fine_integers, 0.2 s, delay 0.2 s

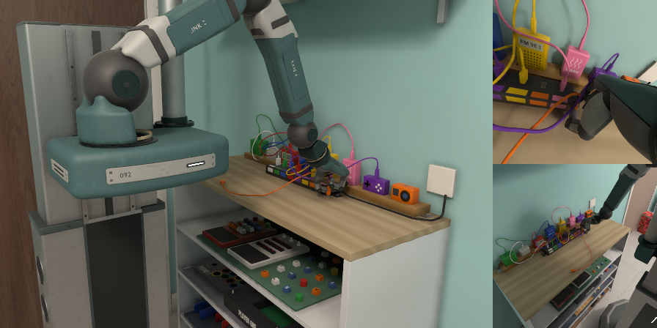R 37 595 10, -31 14 -94, 42 91 0, 2, tips 17 34 106, 18 58 108, 7 44 65. Base. Camera 817 -266 376, -78 58 -24, 59 81 1
3704,59513,1029,-6061,-27358,-1005,160,1702,3434,10607,1826,5777,10846,673,4412,6513,0,0,0

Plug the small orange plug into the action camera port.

4033,59494,904,-5237,-28093,-803,6,1816,3808,10523,1937,5438,10693,667,4410,6584,-6,0,0
